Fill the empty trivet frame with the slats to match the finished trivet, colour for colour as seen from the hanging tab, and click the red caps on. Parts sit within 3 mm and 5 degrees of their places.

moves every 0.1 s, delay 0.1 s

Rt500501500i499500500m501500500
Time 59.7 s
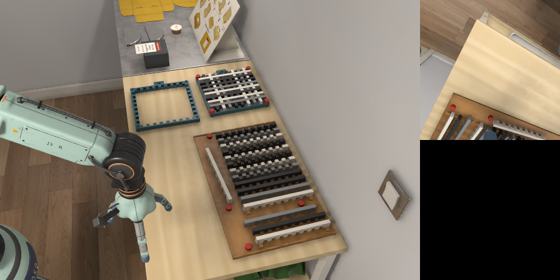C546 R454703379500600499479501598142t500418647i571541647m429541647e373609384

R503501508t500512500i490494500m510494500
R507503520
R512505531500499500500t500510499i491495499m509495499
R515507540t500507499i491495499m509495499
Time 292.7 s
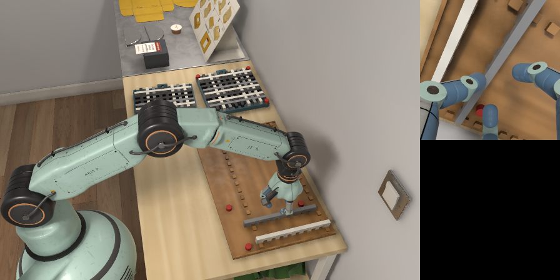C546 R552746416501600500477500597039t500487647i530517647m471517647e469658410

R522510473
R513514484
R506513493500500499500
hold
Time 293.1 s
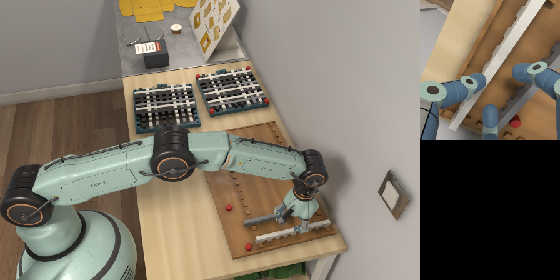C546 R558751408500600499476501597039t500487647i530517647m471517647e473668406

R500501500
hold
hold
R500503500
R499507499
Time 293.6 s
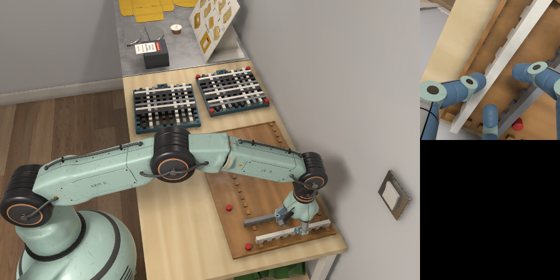C546 R559752408501600499476501597039t500487647i530517647m471517647e474668405

R499510499
R500510500
R500509500
R500507500
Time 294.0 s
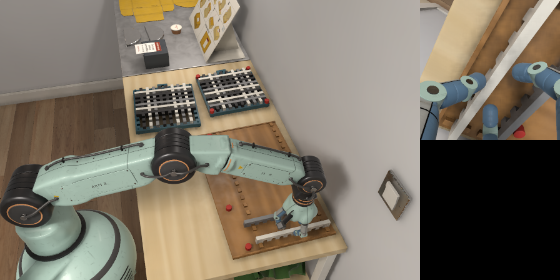C546 R558755408501600499476501597039t500487647i530517647m471517647e474669405

R500504500
hold
hold
Rt500505500i495497500m504497500
hold
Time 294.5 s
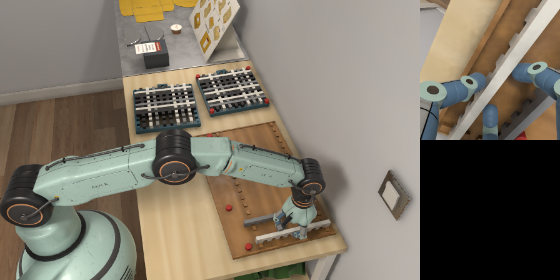C546 R558757408501600499476501597038t500487647i530517647m471517647e474670405

hold
Rt500504499i496498499m502498500
Rt500506498i495497499m504497500
Rt500508497i494496498m505496499
Rt500509496i494495498m506495499
Rt500509495i496493498m505494498
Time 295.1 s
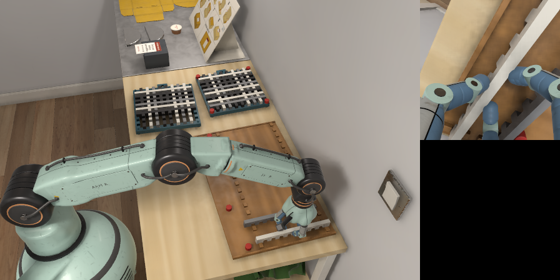C546 R558757408501600499476501597028t500491647i524516647m475515647e474670405

Ri497492498m505493498
hold
hold
R500490500
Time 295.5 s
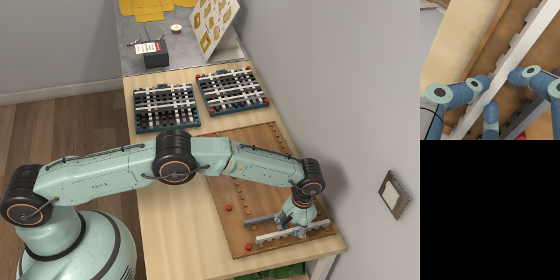C546 R558757408501600499476501597027t500491647i524515647m477515647e474670405

R499480502
R493474509500501500500
R485475518
R476481529
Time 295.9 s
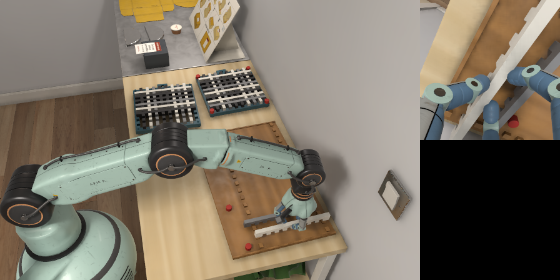C546 R555747412501600499477501597027t500491647i524514647m477515647e471661408

R470489537
R467495540
R466497541500501500500
R466499541
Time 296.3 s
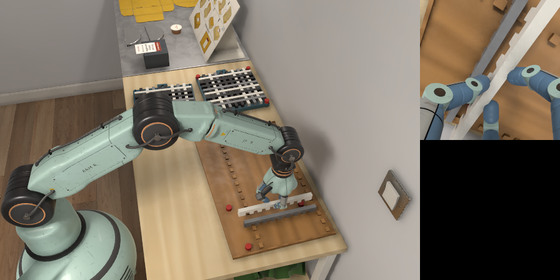C546 R542744429502600499477501597027t500491647i524514647m477515647e462647417

R466499541
R467499540
R467500541501501501500
R467500541
